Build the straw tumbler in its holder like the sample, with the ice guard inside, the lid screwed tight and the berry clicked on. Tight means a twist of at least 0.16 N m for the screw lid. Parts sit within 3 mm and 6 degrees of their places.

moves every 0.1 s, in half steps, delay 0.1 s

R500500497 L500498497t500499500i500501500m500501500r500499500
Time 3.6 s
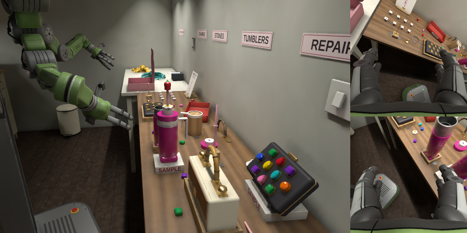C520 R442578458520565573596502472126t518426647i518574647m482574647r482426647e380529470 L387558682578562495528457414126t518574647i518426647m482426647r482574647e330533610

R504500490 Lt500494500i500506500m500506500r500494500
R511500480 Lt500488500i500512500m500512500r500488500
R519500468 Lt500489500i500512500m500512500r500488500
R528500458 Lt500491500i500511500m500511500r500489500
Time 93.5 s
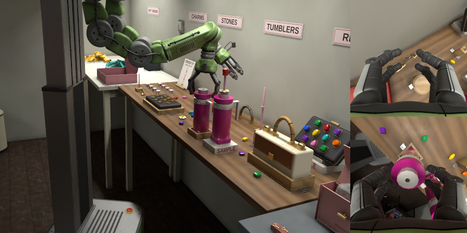C518 R537598627494600499598506481078t519453646i518547647m482547646r482452647e468556611 L584588687570570487482500402030t518523647i518477647m482477647r482523647e464561699

R498498501501400497500
R496500500501390497500
R496498500502388499500
R497498499500388500500
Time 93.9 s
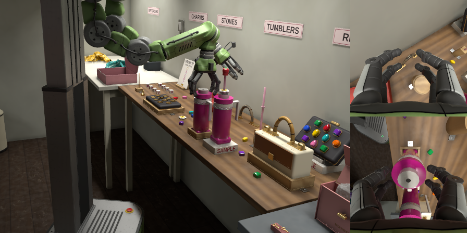C518 R537598628497600496585505552078t519453646i518547647m482547646r482452647e466554612 L584588687570570487482500402030t518523647i518477647m482477647r482523647e464561699

R497498499500390500500
R497500499502388499500
R497500499503388501500
R497498499501388502500
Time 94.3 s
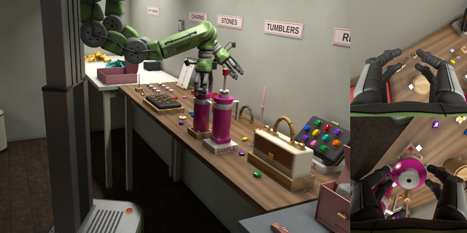C518 R537598628501600496520503598078t519453646i518547647m482547646r482452647e464552612 L584588687570570487482500402030t518523647i518477647m482477647r482523647e464561699

R497498499500390500500
R497500499502390499500
R497498499501388502500
R497498499501388502500
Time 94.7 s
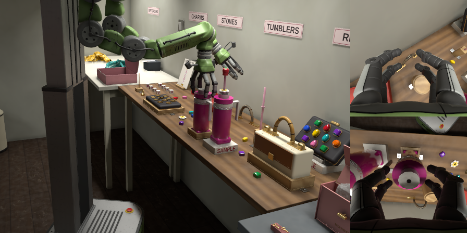C518 R537598628502600499434502575078t519453646i518547647m482547646r482452647e462550611 L584588687570570487482500402030t518523647i518477647m482477647r482523647e464561699

R497498499501388502500
R497500499500388500500
R497500499500390500500
R497498499498390501500
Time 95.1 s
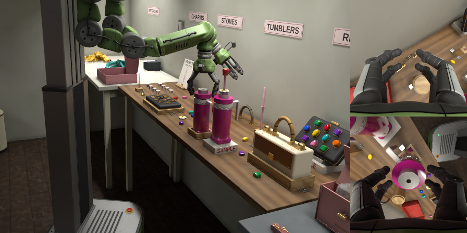C518 R537598628502600500401502514078t519453646i518547647m482547646r482452647e462547610 L584588687570570487482500402030t518523647i518477647m482477647r482523647e464561699

R499496498498388501500
R497498499498388501500
R497500499500392500500
R497500499500410500500
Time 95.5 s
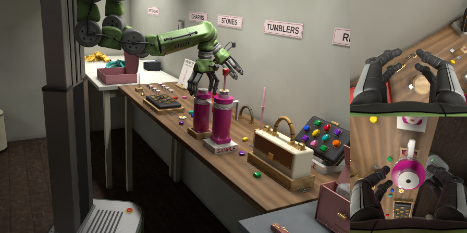C518 R537598628500600500422500437078t519453646i518547647m482547646r482452647e462543610 L584588687570570487482500402030t518523647i518477647m482477647r482523647e464561699

R497498499500434500500
R497498499500464500500
hold
hold
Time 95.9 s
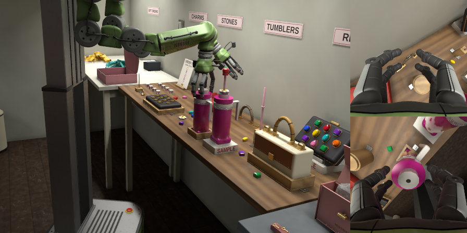C518 R537598628500600500453500411078t519453646i518547647m482547646r482452647e462541610 L584588687570570487482500402030t518523647i518477647m482477647r482523647e464561699

hold
Rt500506500i500494500m500494500r500506500
Rt500511500i500489500m500488500r500511500
Rt500512500i500488500m500488500r500512500
Rt500501500i500499500m500499500r500501500
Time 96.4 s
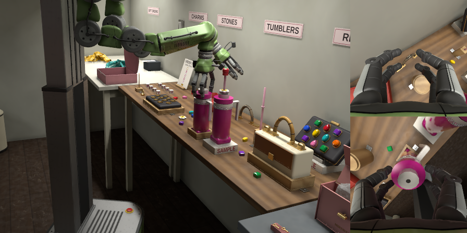C518 R537598628500600500453500412065t519459646i518541647m482540646r482459647e462541610 L584588687570570487482500402030t518523647i518477647m482477647r482523647e464561699

Rt500504499i500495499m500494499r500506499
Rt500509499i500487498m500486498r500513498
Rt500511499i500484498m500483498r500516498
Rt500511499
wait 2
R497500499500528500500
R497500499500558500500
R497500499500584500500
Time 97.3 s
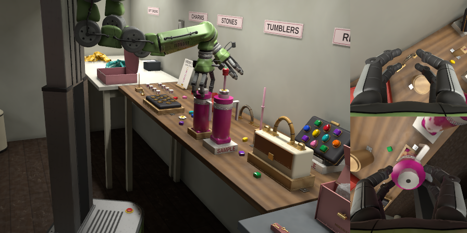C518 R537598628500600500447500415062t519460646i518538646m482539646r482461646e462542610 L584588687570570487482500402030t518523647i518477647m482477647r482523647e464561699

R499500498500600500500
R499500498500608500500
R499500498500610500500
R499500498500612500500
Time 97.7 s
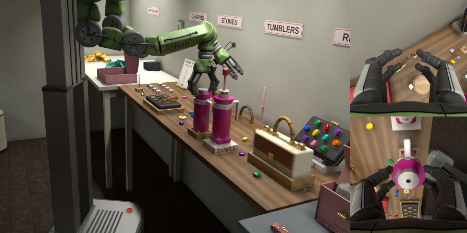C518 R537598628500600500405500468062t519461646i518539646m482539646r482461646e462545610 L584588687570570487482500402030t518523647i518477647m482477647r482523647e464561699

R499500498500612500500
R499500498500610500500
R499500498500610500500
R499500498500610500500
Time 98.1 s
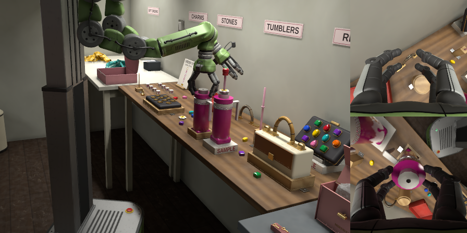C518 R537598628500600500412500547062t519461646i518539646m482539646r482461646e463549610 L584588687570570487482500402030t518523647i518477647m482477647r482523647e464561699

R499500498500610500500
R499500498500610500500
R498500497500612500500
R498500497500612500500
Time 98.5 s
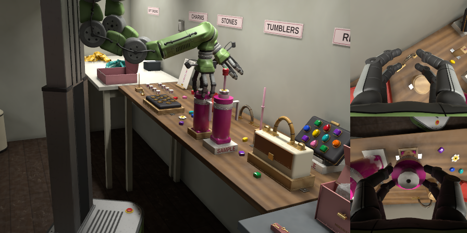C518 R537598628500600500473500596062t519461646i518539646m482539646r482461646e464553611 L584588687570570487482500402030t518523647i518477647m482477647r482523647e464561699

R498500497500610500500e504508500
R497500499500610500500
R496502498500610500500
R496500498500610500500
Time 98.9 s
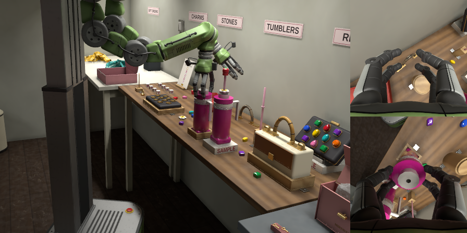C518 R537598628500600500560500580062t519461646i518539646m482539646r482461646e464556611 L584588687570570487482500402030t518523647i518477647m482477647r482523647e464560699

R496500498500610500500
R497502499500612500500
R497500499500606500500
R496500498500580500500
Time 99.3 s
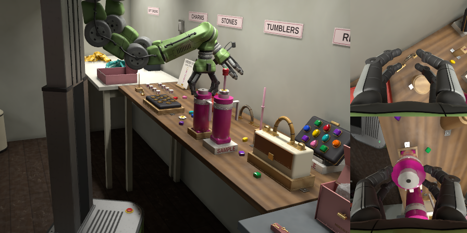C518 R537598628500600500598500522062t519461646i518539646m482539646r482461646e465559611 L584588687570570487482500402030t518523647i518477647m482477647r482523647e464561699

R496500498500552500500
R496500498500526500500
hold
hold
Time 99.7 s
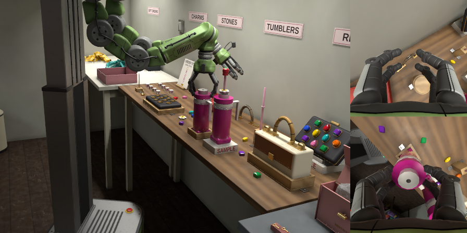C518 R537598628500600500598500481062t519460647i518539646m482540647r482462646e466560611 L584588687570570487482500402030t518523647i518477647m482477647r482523647e464561699

Rt500508499i500490499m500487498r500510499
R498500497500506500500t500503500i500496500m500496500r500503500
Rt500499500i500501500m500501500r500499500
Rt500499500i500501500m500501500r500499500
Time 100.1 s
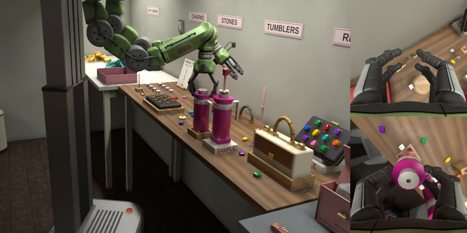C518 R537598628500600500598500481063t519460647i518539646m482540647r482461646e466560611 L584588687570570487482500402030t518523647i518477647m482477647r482523647e464561699

Rt500499500i500502500m500502500r500498500
R497500499t500498500i500502500m500502500r500498500
Rt500495500i500506500m500505500r500493500
Rt500492500i500509500m500507500r500491500
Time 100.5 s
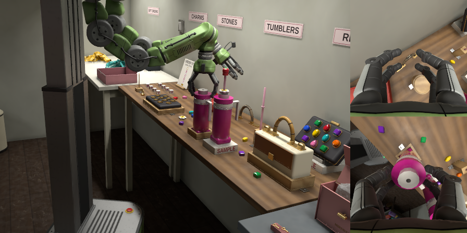C518 R537598628499600500598500480069t519457647i518542646m482542647r482459646e466560611 L584588687570570487482500402030t518523647i518477647m482477647r482523647e464561699

Rt500495500i500508500r500493500
Ri500503500m500503500
Rr500499500
hold
hold
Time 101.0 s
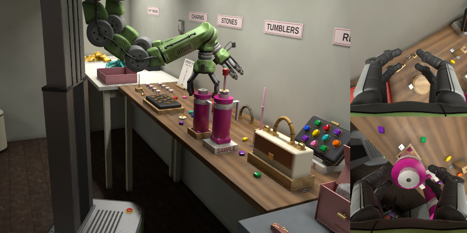C518 R537598628500600500598500479082t519451647i518550647m482549647r482451647e466560611 L584588687570570487482500402030t518523647i518477647m482477647r482523647e464561699

R499478498 Lt500499500i500501500m500501500r500499500
R499454498499498498500 L498498497
R502430492498486497500 L499500479
R505420485497468495500 L501500457499504498500
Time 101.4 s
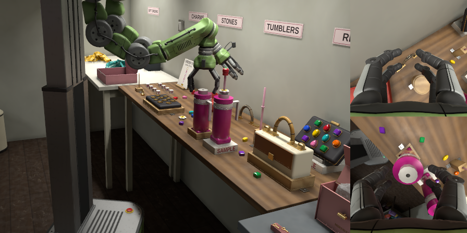C518 R537590627501600499599499483082t519451647i518549647m482549647r482451647e466555611 L584588685570570487482500402028t518522647i518478647m482478647r482522647e465560698

R507426481495442492500 L505502429500512496500
R506442482491420489500 L507504409499520491500
R505456485486408490500 L509506398497526488500
R504460488483406492500 L508506396494530487500
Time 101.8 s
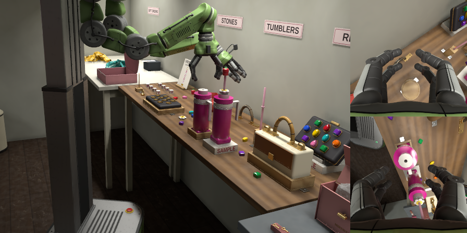C518 R539578624508600496596493527082t519451647i518549647m482549647r482451647e466548611 L585589670571567479472500404028t518522647i518478647m482478647r482522647e465561696

R504464488480408491500 L509506398494532487500
R504466488479408492500 L509506398494534487500
R504466488477410493500 L510506395493534485500
R505466485475410494500 L510506395492534486500
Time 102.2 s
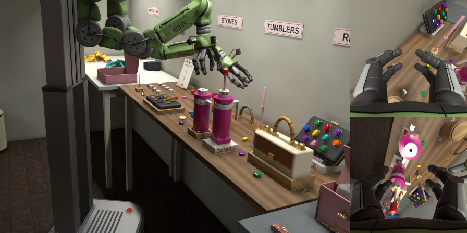C518 R541570621520598490550498586082t519451647i518549647m482549647r482451647e461543611 L588591645569558458448500415028t518522647i518478647m482478647r482522647e470561691

R506468482471410495500e472458494 L510506395491534489500e521498489
R507468481469412496500e478468495 L511504397491532489500e523498488
R507468484467412497500e491494496 L510504399493524493500e544482468
R507470481466414498500 L509506405495516496500
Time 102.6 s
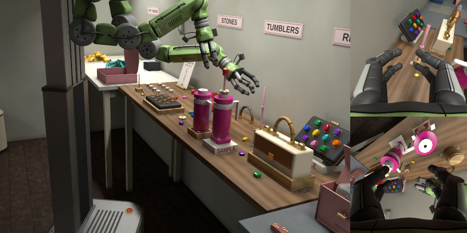C518 R543564617529595486495516599082t519451647i518549647m482549647r482451647e457538610 L589592625563551442432500426028t518522647i518478647m482478647r482522647e475560687

R509470480462414500500 L509500424
R509472480461416501500 L502502447
R509472480456416501500 L499498472
R508474479454418503500
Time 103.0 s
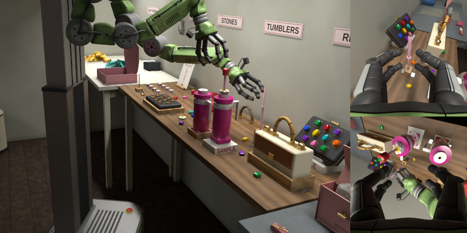C518 R546558613539590482440540569082t519451647i518549647m482549647r482451647e455537609 L591593610561550438429500430028t518522647i518478647m482478647r482522647e482556680

R510476478453418504500
R511476476451420505500
R513478475448422504500
R513478475447422505500
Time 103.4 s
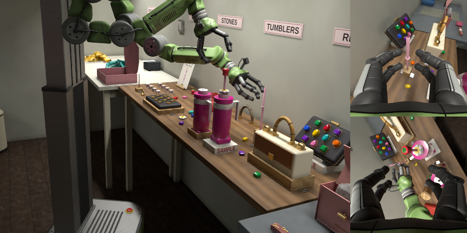C518 R549552607549584476414550499082t519451647i518549647m482549647r482451647e451536607 L591593610561550438429500430028t518522647i518478647m482478647r482522647e482556679

R513480475443424507500
R512478474441426508500
R512476474440428509500
R514474470440430509500
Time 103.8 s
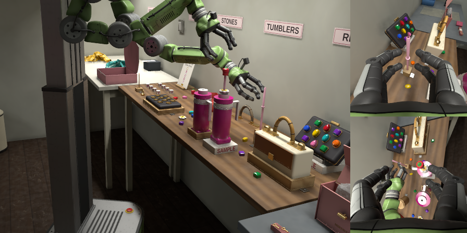C518 R552548602557578473426534442082t519451647i518549647m482549647r482451647e450537607 L591593610561550438429500430028t518522647i518478647m482478647r482522647e482556679

R521466461444438509500
R526458451453450508500
R525462454473472505500
R520470464489490502500
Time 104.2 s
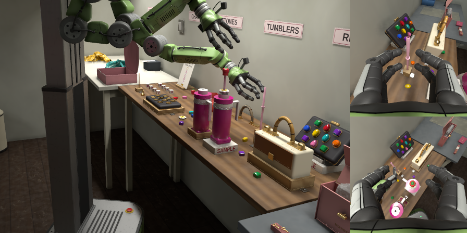C518 R557541593563571470456502410082t519451647i518549647m482549647r482451647e451537605 L591593610561550438429500430028t518522647i518478647m482478647r482522647e482556679

R510482482
R501492494
hold
hold
